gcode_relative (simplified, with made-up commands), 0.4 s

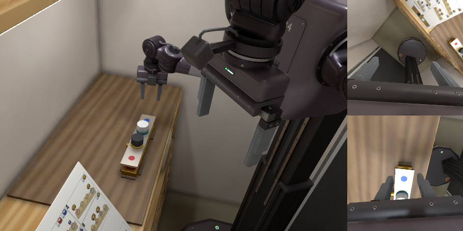R 281 -393 163, 0 0 -100, -96 29 0, 50. L 354 230 532, 0 0 -100, 19 -98 0, 110. Base. Camera 564 512 809, -31 -73 -61, -94 31 11

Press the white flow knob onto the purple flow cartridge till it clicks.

M2
